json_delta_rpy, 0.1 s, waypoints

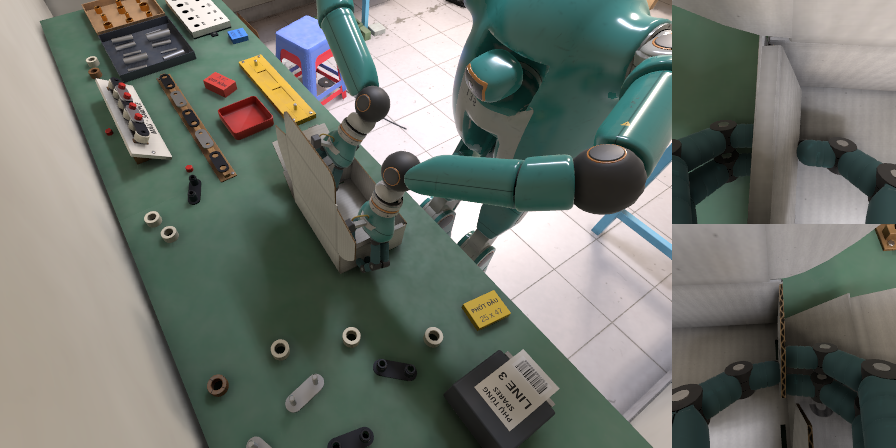R 547 -120 40, 57 -14 -81, -12 -99 9, 0, tips 0 -9 129, 12 6 131, -12 5 131. L 570 92 12, 38 2 -92, -8 -100 -5, 18, tips 0 18 126, 12 -17 126, -12 -17 126. Base. Camera 842 424 751, -32 -48 -82, -83 56 -1

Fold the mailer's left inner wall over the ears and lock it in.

{"right": {"position": {"x": -0.4, "y": 0.5, "z": -3.7}, "rotation": {"roll": -0.1, "pitch": 1.3, "yaw": 0.5}, "thumb": {"thumb_x": 0.0, "thumb_y": 17.7, "thumb_z": -15.7}, "index": {"index_x": 0.0, "index_y": -13.4, "index_z": -6.3}, "middle": {"middle_x": 0.0, "middle_y": -15.2, "middle_z": -10.9}}, "left": {"position": {"x": -1.7, "y": -1.3, "z": -3.9}, "rotation": {"roll": -2.5, "pitch": 0.5, "yaw": -0.9}, "grip": 0.00, "thumb": {"thumb_x": 0.0, "thumb_y": -8.8, "thumb_z": -2.0}, "index": {"index_x": 0.0, "index_y": 15.8, "index_z": -3.9}, "middle": {"middle_x": 0.0, "middle_y": 14.8, "middle_z": -3.9}}, "base": {"forward": -0.3, "left": -0.1, "turn_left": 0.0}}
